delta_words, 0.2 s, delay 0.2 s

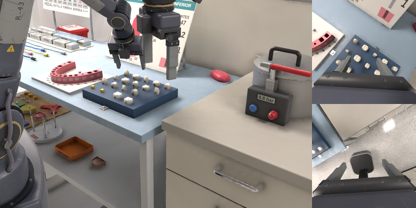R 5 258 761, 0 100 1, 42 1 -91, 110. L -90 405 1198, 10 88 47, 98 -1 -18, 78. Base. Camera 511, 0 42 91, 100 1 0

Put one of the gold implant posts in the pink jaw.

R right 0 L left 58 down 4 near 41 tipnear 17 ccw 38 tipright 2 close 52
